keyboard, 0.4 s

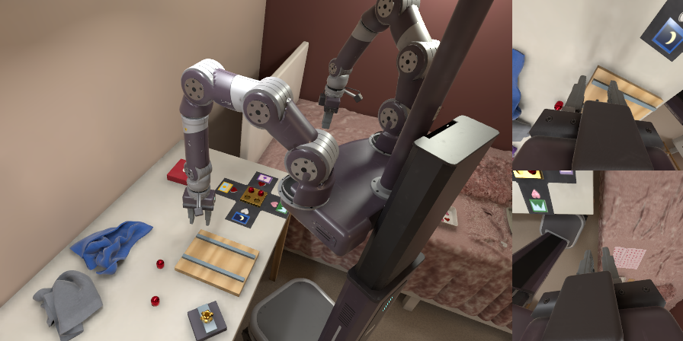R 326 640 1089, 0 100 0, 17 0 98, 20. L -114 835 738, 0 100 0, 100 0 -7, 42. Base. Camera 1676, 6 63 77, 100 -9 0

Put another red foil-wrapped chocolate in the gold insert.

R> a1 L> a68 f2 s88 q7
